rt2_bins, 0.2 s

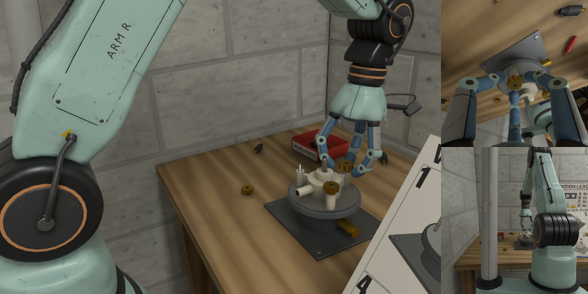R 439 128 106, -19 -3 -98, -73 -66 16, 38, tips 0 -27 146, 24 14 147, -23 14 146. Base. Camera 119 -375 421, 16 89 -42, 97 -21 -9

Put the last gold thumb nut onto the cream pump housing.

0 128 128 141 128 128 128 187 128 128 128 128 128 128 128 128 128 128 128 128
